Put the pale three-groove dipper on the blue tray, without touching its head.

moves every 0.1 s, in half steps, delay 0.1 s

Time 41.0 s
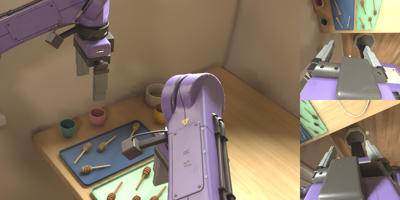C537 R525654383500600500545500411094e518613301 L480654465500600500545500411094e409640452

hold
L503504508502500498500
L510514519504500494500
L519530543507500485500
R500500500 L533548568512500475500
L543562589516500467500
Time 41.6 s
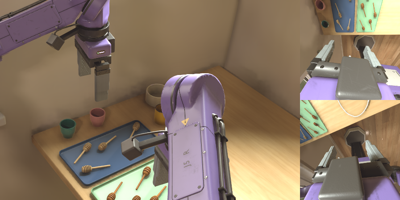C537 R525654383500600500545500411094e518613301 L482656468503600502545500410094e409643453

L550570599517500463489
L552572602519500460500
L554572602519500460490
L556572600521500458500
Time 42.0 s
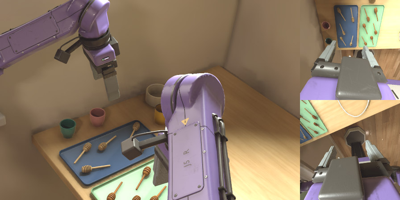C537 R525654383500600500545500411094e518613301 L491669487526596513544500410072e406657457

L558572598521500458489
L561574596521500458500
L563574593519500458489
L567574591519500458500
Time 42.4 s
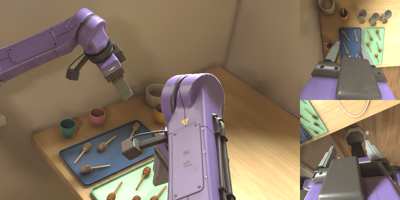C537 R525654383500600500545500411094e518613301 L500680502544587522544500410062e404662457

L569574587519500460489
L572574581519498464500
L574574571516498471500
L564564555510500479500
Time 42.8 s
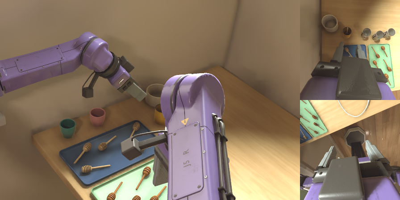C537 R524654383500600500545500411094e518613301 L513695519564570532545500410040e408664458

L549548536
L530528520504500494500
L515512509
hold
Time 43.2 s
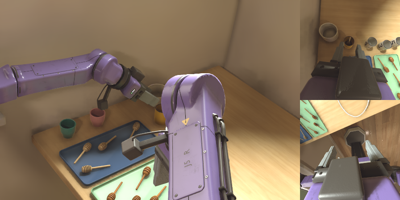C537 R525654383500600500545500411094e518613301 L521703525568565533544500410040e414663459

hold
hold
L502502500
L512512505
L525524512
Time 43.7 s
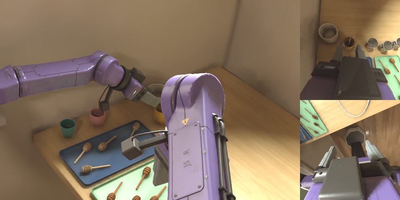C537 R525654383500600500545500411094e518613301 L521703526569564534545500410040e415663459

L535534515
L537534517
L531528514
L521518510
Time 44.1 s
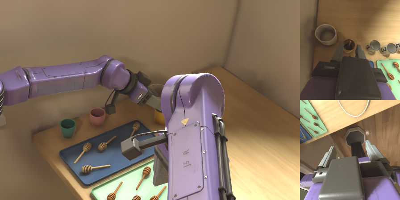C537 R525654383500600500545500411094e518613301 L526708528569564534544500410040e421663460

L510510505
hold
hold
L500498500500500500460
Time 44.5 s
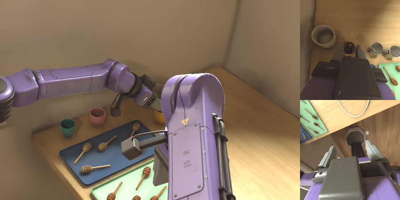C537 R525654383500600500545500411094e518613301 L529711529569564534544500410040e425664460

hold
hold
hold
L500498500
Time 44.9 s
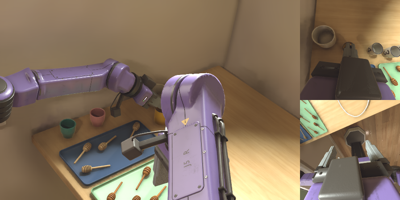C537 R525654383500600500545500411094e518613301 L529711529569564534544500410003e425664460

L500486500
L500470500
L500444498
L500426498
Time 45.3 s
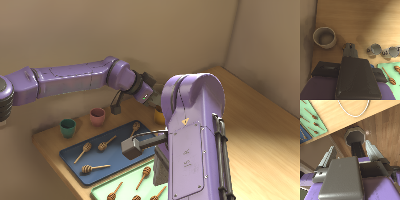C537 R525654383500600500545500411094e518613301 L529706529569564534544500410004e425663460

L500426498
L500444500
L500470500
hold
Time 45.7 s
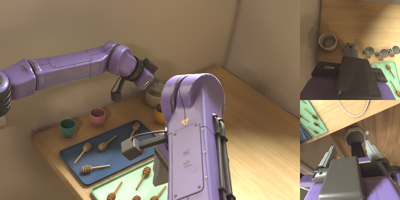C537 R525654383500600500545500411094e518613301 L529696529569564534544500410003e425660460

hold
hold
L495498492498500506500
L489498485497500512500
L480496471492502523500
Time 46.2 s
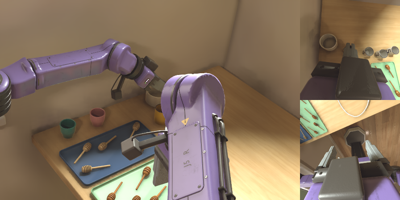C537 R525654383500600500545500411094e518613301 L529695529568565534544500410003e425659459

L469498462488504531500
L462498453485504539500
L460498447483504543500
L460498445483504545500
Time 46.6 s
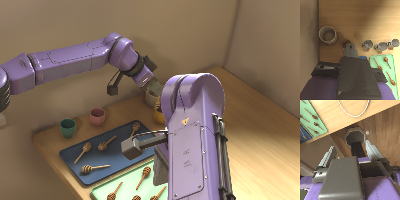C537 R525654383500600500545500411094e518613301 L523695522555579528543502410003e425655459

L458500445481504546500
L458504447481504546500
L458506447481504546500
L460508447483504545500
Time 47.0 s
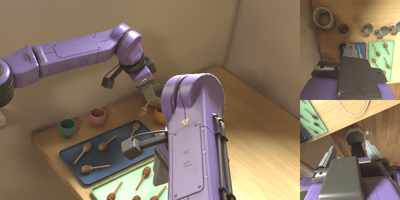C537 R525654383500600500545500411094e518613301 L517695514536591519540503409003e428651458

L460510447483504545500
L460512447483504545500
L460514449481504546500
L460518449481504546500
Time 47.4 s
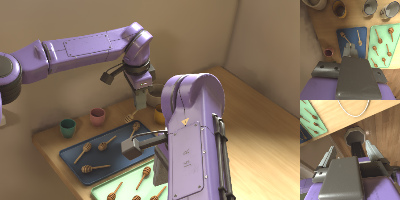C537 R525654383500600500545500411094e518613301 L509697504508599507537504407003e435645455

L462520451481504546500
L464526453483504545500
L466528454483504543500
L467534456483504543500
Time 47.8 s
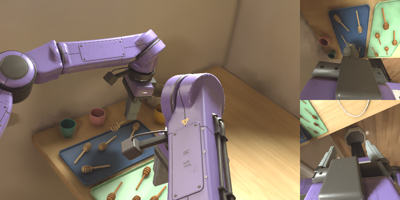C537 R525654383500600500545500411094e518613301 L503701496481598497534503406003e443643453

L469538460483504543500
L473542464483504545500
L477548468483504543500
L480558471483504541500
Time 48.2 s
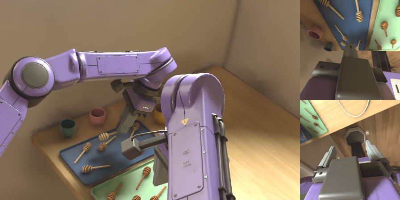C537 R524654383500600500545500411094e518613301 L498707490460591489531502405003e451644450

L482568475487504535500
L487564483492502525500
L491552491
L496536496498500504500
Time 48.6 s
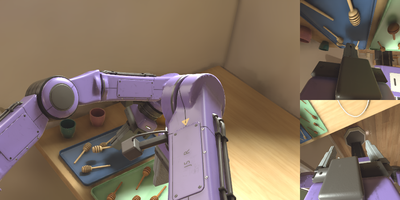C537 R525654383500600500545500411094e518613301 L495719485439578482529500404003e463654447

L498526498
hold
L500506500
hold
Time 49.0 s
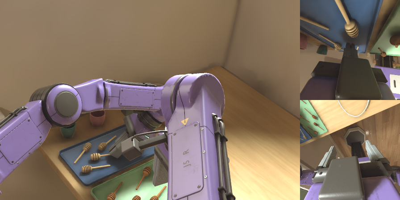C537 R525654383500600500545500411094e518613301 L495723485439577482529500404003e463656447

hold
hold
L500500500500500500519
hold
hold
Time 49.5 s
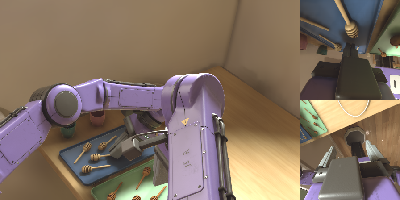C537 R525654383500600500545500411094e518613301 L495723485439577482529500404020e463656447

hold
L500492500
L502478500500500498500
L506450500503500490500
L508420501506500479500
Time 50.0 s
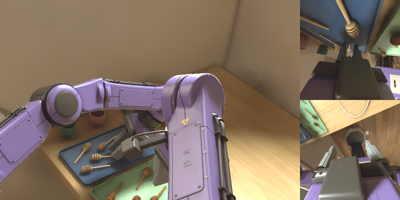C537 R525654383500600500545500411094e518613301 L495721485439577482529500404022e462653447

L510396501510500469540
L510384503509500465540
L510394501508500469540
L508420501506500477531
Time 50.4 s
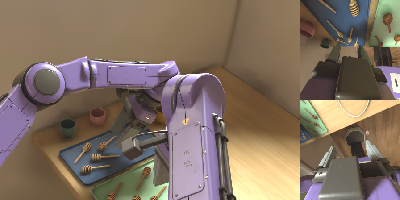C537 R524654383500600500545500411094e518613301 L497704485454588487528500404076e450641449

L506452500
L502478502
hold
L500498500
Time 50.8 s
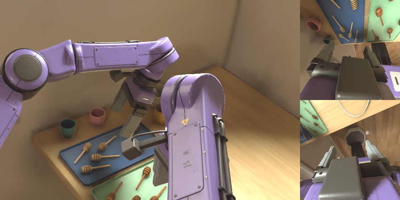C537 R525654383500600500545500411094e518613301 L497695485461591489528500404094e447638449

hold
hold
hold
hold
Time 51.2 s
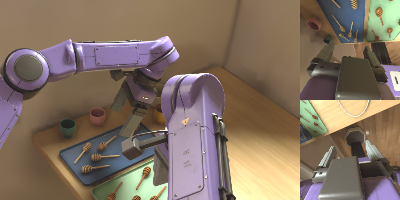C537 R525654383500600500545500411094e518613301 L497695485460591488529500404094e447638449

hold
hold
hold
hold
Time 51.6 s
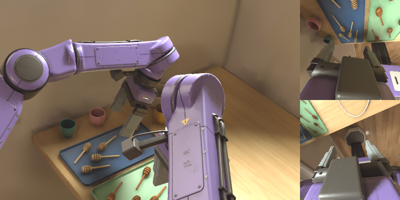C537 R525654383500600500545500411094e518613301 L497695485460591488529500404094e447638449

done
